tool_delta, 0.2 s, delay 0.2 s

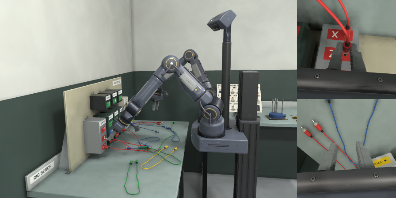R 46 412 1992, -17 98 12, -59 0 -81, 34. L -226 446 1359, -62 78 13, -20 1 -98, 14. Base. Camera 574, 0 16 99, 100 2 0

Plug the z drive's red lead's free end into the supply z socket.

R500500500 L482500513500500501486 B500500500
